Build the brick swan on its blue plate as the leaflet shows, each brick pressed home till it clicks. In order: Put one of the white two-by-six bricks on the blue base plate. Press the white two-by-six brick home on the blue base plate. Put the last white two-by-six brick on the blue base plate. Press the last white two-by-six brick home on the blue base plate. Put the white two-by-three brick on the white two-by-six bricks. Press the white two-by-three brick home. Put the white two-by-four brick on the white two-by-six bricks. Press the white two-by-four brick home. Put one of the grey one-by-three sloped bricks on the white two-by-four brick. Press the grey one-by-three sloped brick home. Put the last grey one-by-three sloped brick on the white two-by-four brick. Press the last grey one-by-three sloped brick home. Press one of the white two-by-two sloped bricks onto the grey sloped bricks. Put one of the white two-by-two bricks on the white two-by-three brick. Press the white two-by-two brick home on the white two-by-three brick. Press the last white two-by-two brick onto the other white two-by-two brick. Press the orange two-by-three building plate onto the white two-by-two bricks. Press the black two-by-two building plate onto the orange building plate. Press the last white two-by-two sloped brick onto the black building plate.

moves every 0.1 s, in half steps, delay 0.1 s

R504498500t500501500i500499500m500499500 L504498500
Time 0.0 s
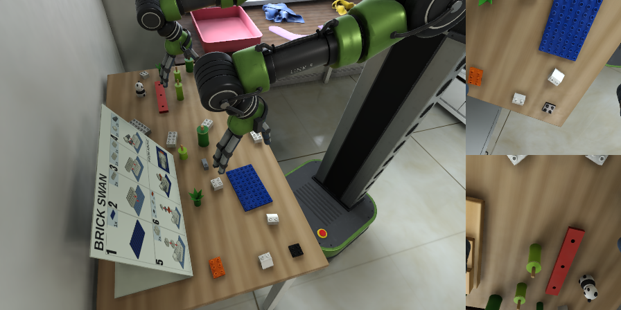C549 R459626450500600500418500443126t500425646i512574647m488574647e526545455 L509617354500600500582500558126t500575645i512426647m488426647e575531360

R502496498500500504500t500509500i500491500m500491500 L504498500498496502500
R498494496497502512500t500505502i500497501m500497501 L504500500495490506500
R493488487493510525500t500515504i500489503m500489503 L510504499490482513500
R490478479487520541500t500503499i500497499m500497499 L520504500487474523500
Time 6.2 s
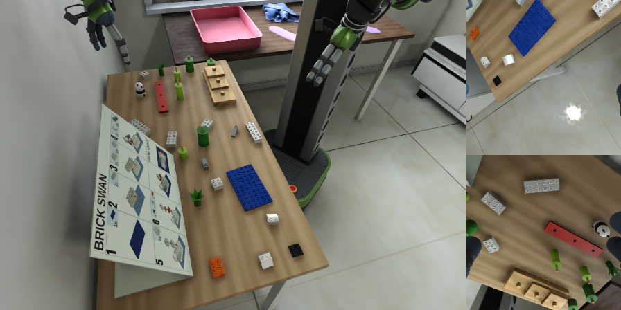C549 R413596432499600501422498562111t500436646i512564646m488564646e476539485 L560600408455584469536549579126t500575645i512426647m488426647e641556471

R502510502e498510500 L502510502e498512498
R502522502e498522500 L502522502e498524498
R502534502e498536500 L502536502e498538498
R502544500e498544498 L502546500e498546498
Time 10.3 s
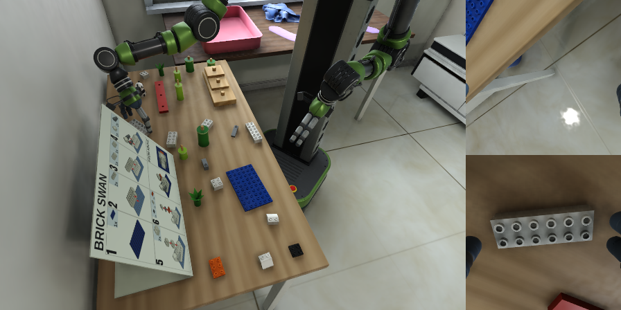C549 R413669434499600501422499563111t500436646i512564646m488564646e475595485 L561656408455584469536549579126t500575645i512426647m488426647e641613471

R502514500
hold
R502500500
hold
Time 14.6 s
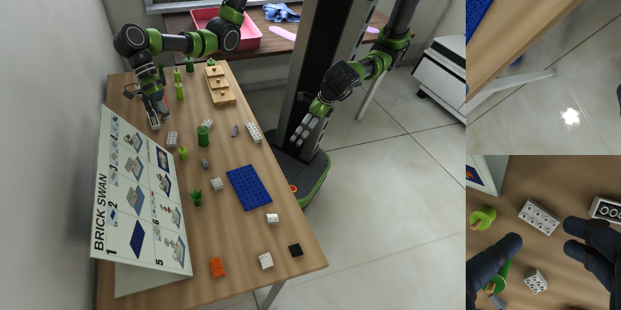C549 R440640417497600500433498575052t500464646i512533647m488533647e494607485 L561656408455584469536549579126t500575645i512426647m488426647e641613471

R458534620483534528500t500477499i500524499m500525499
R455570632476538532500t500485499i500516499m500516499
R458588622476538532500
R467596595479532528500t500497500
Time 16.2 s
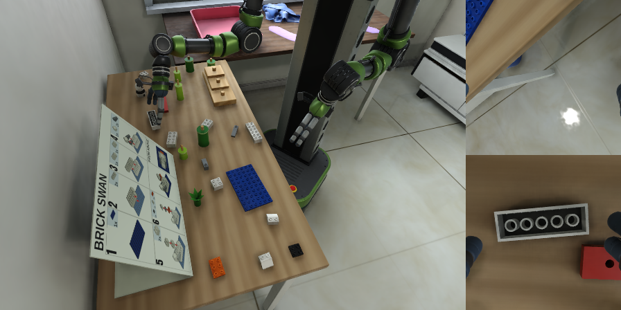C549 R428665446468594487462500593109t500436645i512562647m488562646e516618508 L561656408455584469536549579126t500575645i512426647m488426647e641613471

R489536495
R490532497
R492524497
R496516498
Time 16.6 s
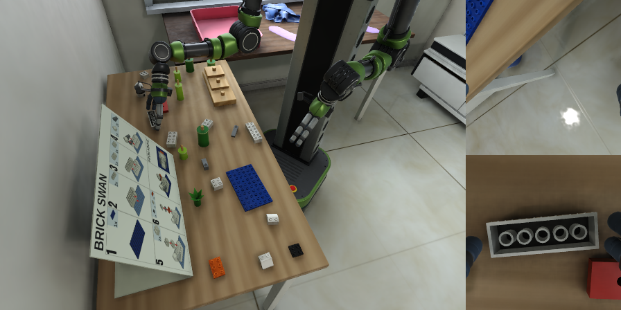C549 R426670445468594487462500593109t500436645i512562647m488562646e514617507 L561656408455584469536549579126t500575645i512426647m488426647e641613471

R498508500
hold
hold
hold
Rt500509500i500492500m500491500 Lt500491500i500509500m500509500
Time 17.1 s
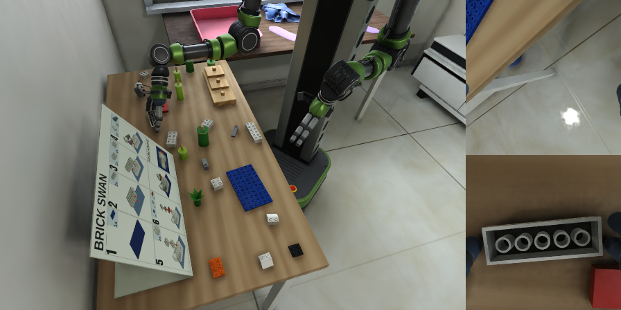C549 R425672445468594487462500593109t500436645i512562647m488562646e514617507 L561656408455584469536549579126t500575645i512426647m488426647e641613471

Rt500502500i500499500m500498500 Lt500488500i500512500m500512500
Rt500506501i500495501m500495501 Lt500489500i500511500m500511500
Rt500505500i500495500m500495500 Lt500489499i500511499m500511499
Rt500504500i500495500m500495500 Lt500489500i500511500m500511500
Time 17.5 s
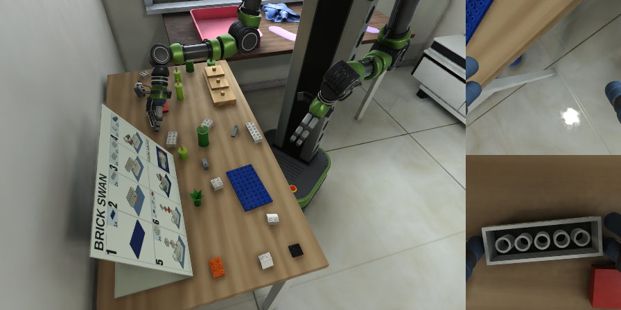C549 R425672445468594487462500593097t500443646i512557647m488556647e514617507 L561656408455584469536549579105t500562646i512440647m488440647e641613471

Rt500503500m500496500 Lt500489500i500511500m500511500
Rt500499500i500496500m500501500 Lt500488500i500512500m500512500
Rt500505500i500497500m500496500 Lt500489500i500512500m500512500
Rt500511501i500493501m500492501 Lt500489500i500512500m500512500
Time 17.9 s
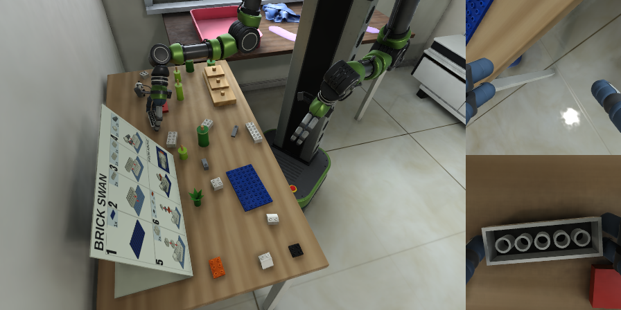C549 R425672445468594487462500593094t500443646i512554647m488554647e514617507 L561656408455584469536549579077t500548646i512454647m488454647e641613471

Rt500516501i500490501m500488501 Lt500488500i500512500m500512500
Lt500488500i500512500m500512500
Rt500514500i500488500m500488500 Lt500499500i500501500m500501500
Rm500487500 Lt500495499i500504499m500504499
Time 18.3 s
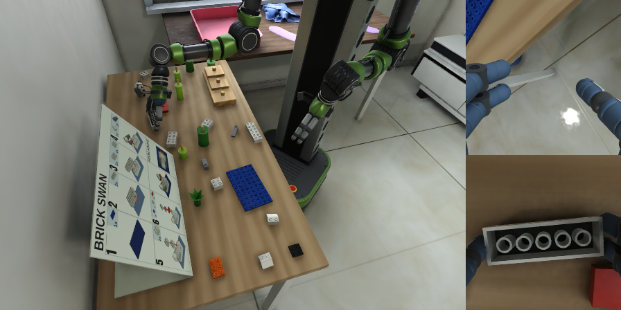C549 R425672445468594487462500593091t500446646i512554647m488554647e514617507 L561656408455584469536549579055t500537646i512465647m488465647e641613471

Lt500496500i500504500m500504500
Lt500495500i500504500m500504500
Lt500491498i500507499m500507499
Lt500498500i500501500m500501500
Lt500493499i500505499m500505499
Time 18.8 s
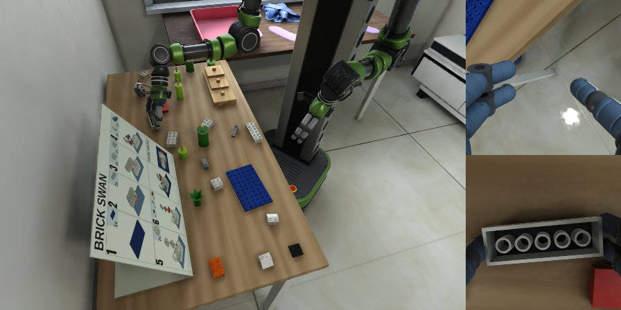C549 R425672445468594487462500593091t500446646i512553647m488553647e514617507 L561656408455584469536549579042t500530645i512470646m488470646e641613471

R502496500 L498496500500502502500t500502501i500499501m500499501
R502492500 L488490501498506504500
R502484500 L472476499493516507500
R502476500 L452460497488528513500
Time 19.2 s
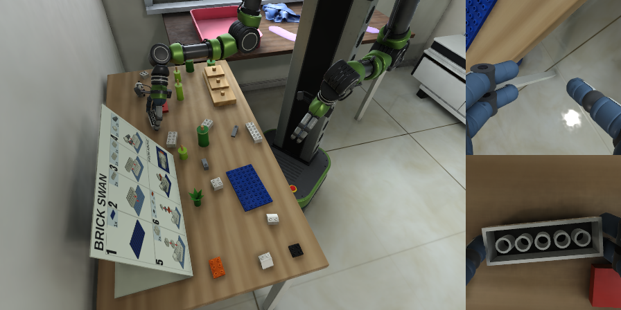C549 R425671444468594487462500593091t500446646i512553647m488553647e514617507 L559655408452582469538551577043t500530645i512470647m488470647e641613470

R504456498498498496500 L430442492482548520500t500501500
R511430493497498490500 L409426488473568527500
R526402481493498475500 L397418486462584532500
R548386463489496456500 L393414486454590537500
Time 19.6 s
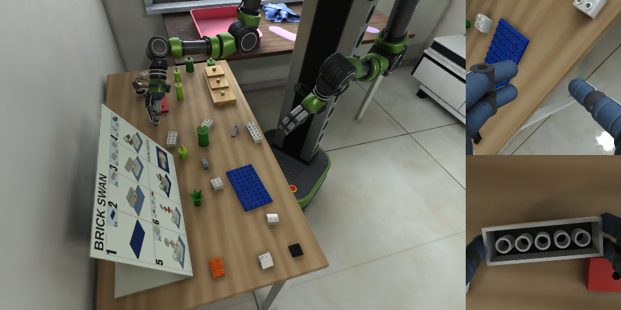C549 R427661443473595485461503592091t500446646i512553647m488553647e512617506 L544644406433571479553566553044t500531645i512470647m488470647e635616463

R569378445485494436500 L397416488445590542500
R584380435481492421500 L399418488440584550500
R591384430478492411500 L399422488433576555500
R595390428477490405500 L399422488427566560500
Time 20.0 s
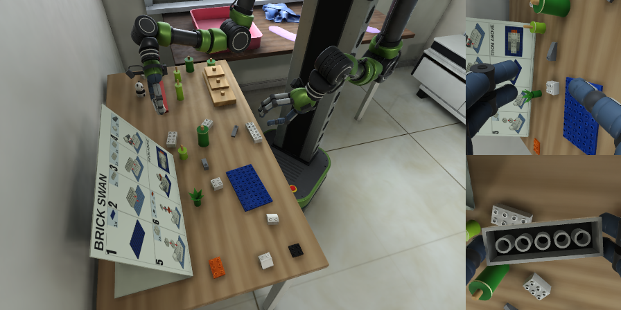C549 R440641433513596475465528589091t500446646i512553647m488553647e502614501 L526630404411545499545589500044t500531645i512470647m488470647e629618458

R597392424475490401500 L395420488422554566500
R599394423475490401500 L393418488422544568500
R599396423475490403500 L397420488430530565500
R599398423476492409500 L407426489441520556500
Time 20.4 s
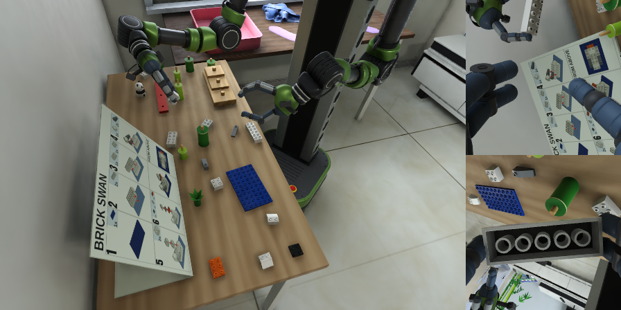C549 R458623420563570465484555582091t500446646i512553647m488553647e494610495 L507615402402513514505588452044t500531645i512470647m488470647e626618454

R595406428479492421500 L424440493459510544500
R586416435483494438500 L446456496473504529500
R570434450487496454500 L470472499486502519500
R552452466491498471500
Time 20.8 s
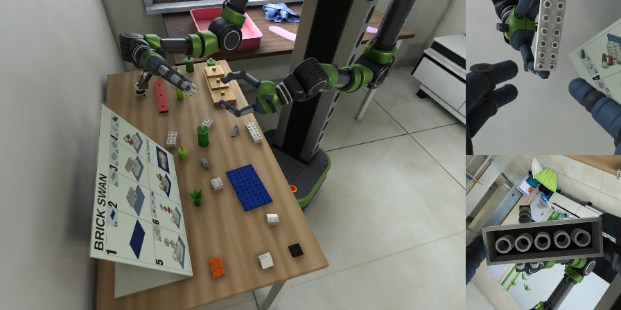C549 R473608408586536463505565575091t500446646i512553647m488553647e496610491 L496607401402496518485575436044t500531645i512470647m488470647e622619451

R533470480494500483500 L498494502498500504500
hold
hold
hold
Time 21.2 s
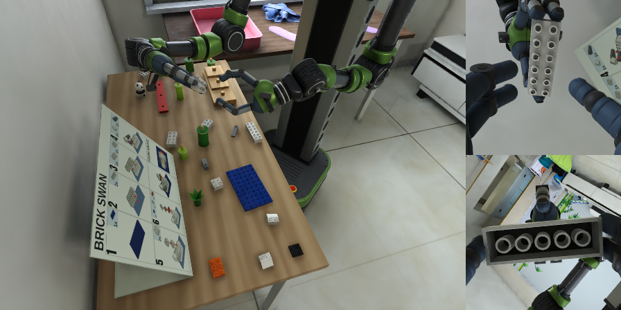C549 R477604405588529462510567574091t500446646i512553647m488553647e498610491 L495606401402495518484574435044t500531645i512470647m488470647e621619451

hold
L488496503498500498500
L473494503
L459492505
L453494507
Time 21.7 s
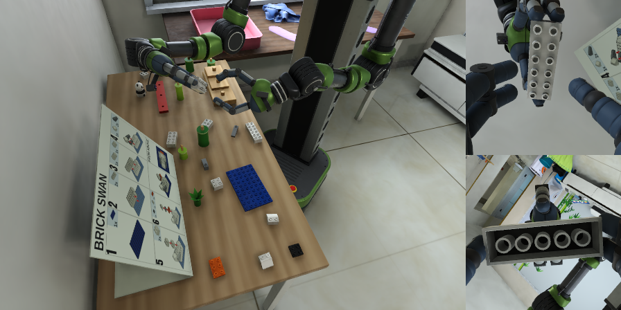C549 R477604405588529462510567574091t500446646i512553647m488553647e498610491 L492605402402496518485574435044t500531645i512470647m488470647e619619449

L452496511
L454496511
L463498510
L471496507
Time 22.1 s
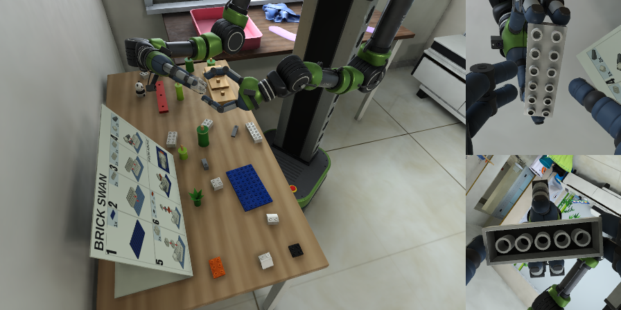C549 R477604405588529462510567574091t500446646i512553647m488553647e498610491 L483605403402496518485574434044t500531645i512470647m488470647e613619446

hold
hold
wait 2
Lt500495500i500506500m500506500
hold
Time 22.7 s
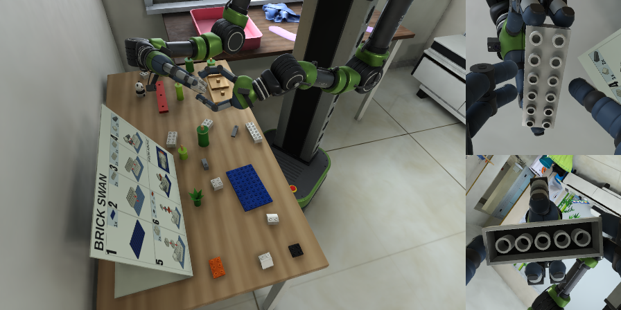C549 R477604405588529462510567574091t500446646i512553647m488553647e498610491 L481605404402496518485574434043t500530645i512471647m488471647e612619445

Lt500495500
Lt500495500i500506500m500506500
Lt500495500i500506500m500506500
Lt500495500i500506500m500506500
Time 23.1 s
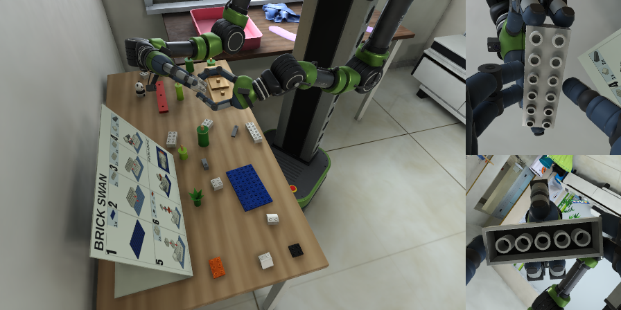C549 R477604405588529462510567574091t500446646i512553647m488553647e498610491 L481605404402496518485574434030t500524645i512477647m488477647e612619445

Lt500499500i500502499m500502499
Lt500489497i500509497m500509497
Lt500479491i500518493m500518493
Lt500471485i500524490m500524490
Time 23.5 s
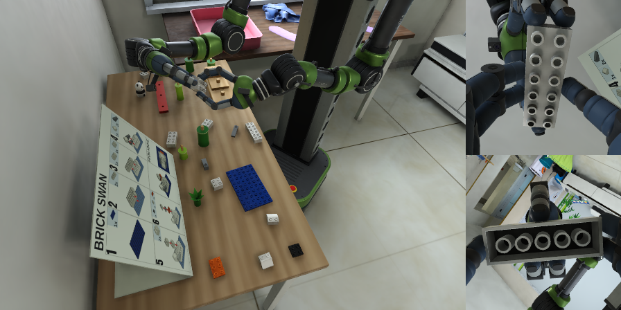C549 R477604405588529462510567574091t500446646i512553647m488553647e498610491 L481605404402496518485574434026t500522645i512478647m488478647e612619445

Lt500473486
Li500525490m500525490
Lt500474488
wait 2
Rt500507500i500495500m500494500
Rt500499500i500500501m500500501
Rt500498500i500502500m500501500
Rt500497500i500503500m500503500
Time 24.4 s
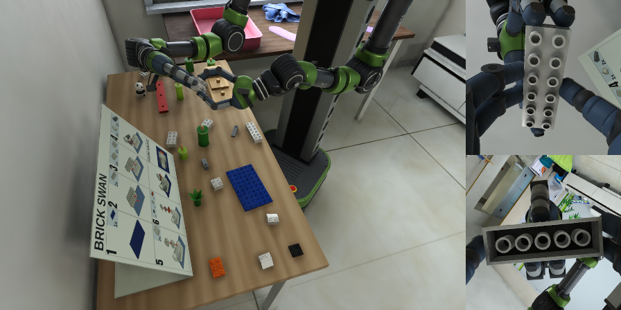C549 R477604405588529462510567574093t500444645i512554647m488554647e498610491 L481605404402496518485574434025t500520644i512478647m488478647e612619445

Rt500497500i500503500m500503500
Rt500494500i500506500m500506500
Rt500495500
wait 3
R500498502
R496496504
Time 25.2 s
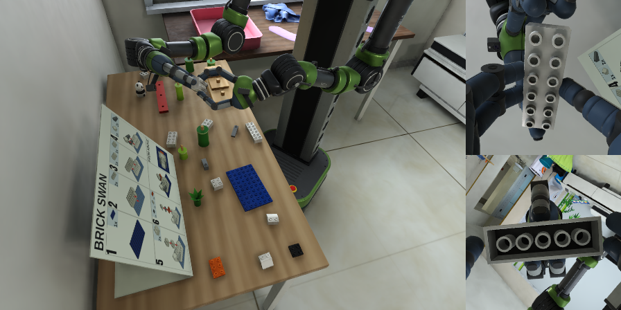C549 R477604405588529462510567574106t500438645i512561647m488561647e498610491 L481605404402496518485574434025t500520644i512478647m488478647e612619445

R485492508
R472488515
R459484522
R449482524
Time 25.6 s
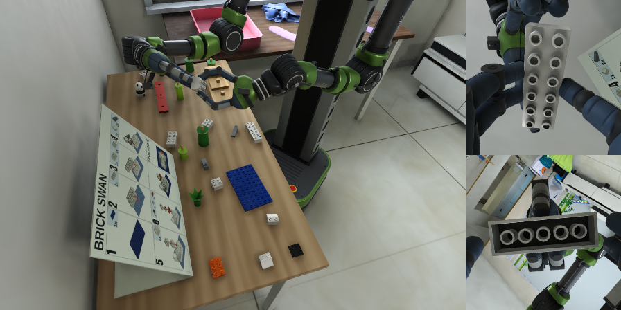C549 R472603407588529462510567574106t500438645i512561647m488561647e495609491 L481605404402496518485574434025t500520644i512478647m488478647e612619445

R449480522
R458484519
R470488515
hold
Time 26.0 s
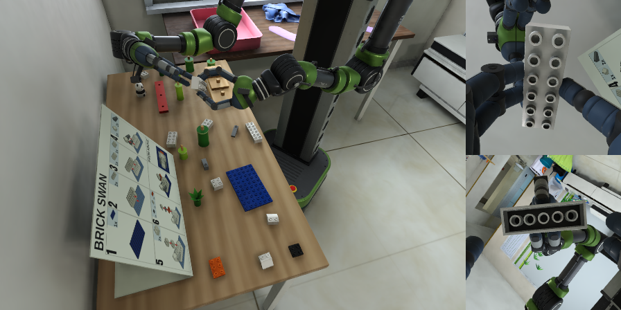C549 R464600410588529462510567574106t500438645i512561647m488561647e490606490 L481605404402496518485574434025t500520644i512478647m488478647e612619445

hold
hold
hold
L506506497507500495500t500475489
L511514489517500490500
